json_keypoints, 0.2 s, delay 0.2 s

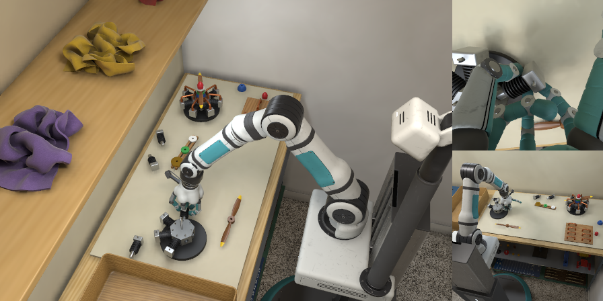R 599 -13 74, 15 5 -99, -95 -26 -16, 29, tips 0 -25 147, 112 -36 129, 12 18 146, -12 18 146, 20 7 93. Base. Camera 180 900 1487, 19 -65 -74, -96 -28 0
{"arm": {"points": [581.5, -19.7, 192.2, 622.5, -7.1, 77.5, 575.8, -19.7, 69.9], "thumb": [0.0, -24.8, 147.4], "index": [111.7, -35.9, 129.4], "middle": [11.7, 17.8, 146.1], "ring": [-12.3, 17.5, 146.5], "little": [19.6, 6.9, 93.3]}, "base": [0.0, 0.0, 0.000]}

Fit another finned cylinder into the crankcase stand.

{"arm": {"points": [577.3, -4.0, 191.8, 612.1, 7.0, 76.2, 579.2, -1.9, 70.6], "thumb": [0.0, -13.3, 142.1], "index": [111.8, -36.0, 129.3], "middle": [7.8, 9.0, 142.0], "ring": [-8.4, 7.3, 141.6], "little": [19.5, 6.9, 93.3]}}
